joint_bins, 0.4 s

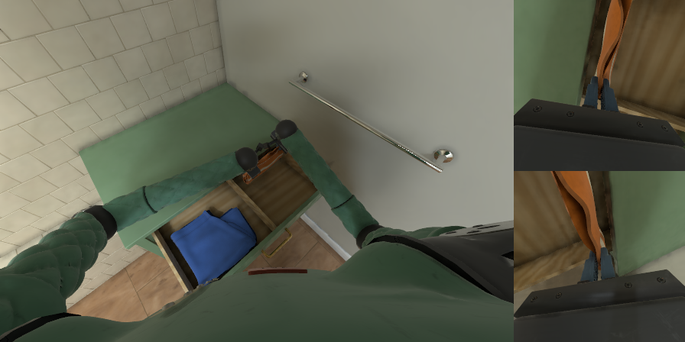R joints 12 23 -20 106 13 -89 -94, 742 -266 855, 39 -7 -92, 83 47 31, 7. L joints 42 22 -77 107 23 -82 15, 646 -95 855, 42 -12 -90, -82 -47 -31, 7. Torso joints 860. Base. Camera 132 -17 1607, 54 -12 -83, -21 -98 0

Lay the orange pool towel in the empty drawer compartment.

121 127 128 121 125 141 127 12 122 126 125 120 121 136 129 12 128 128 128 128
